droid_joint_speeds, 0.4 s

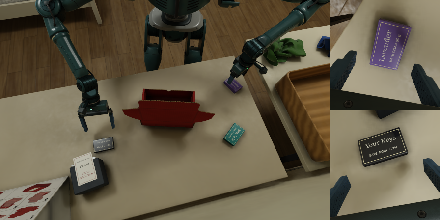R joints 86 54 -113 89 -121 30 -136, 597 -303 63, 60 13 -79, 22 -98 0, 110. L joints 102 85 -128 135 -109 71 -83, 278 325 70, -1 1 -100, 69 -72 -1, 83. Torso joints 391. Base. Camera 832 0 896, -38 -2 -92, -8 100 1

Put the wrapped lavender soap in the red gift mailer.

[0.00, 0.00, 0.00, 0.00, 0.00, 0.00, 0.00, 0.00, -0.65, -0.20, 0.29, -0.28, -0.23, -0.30, 0.02, 0.24, 0.000, 0.000, 0.000, 0.000]
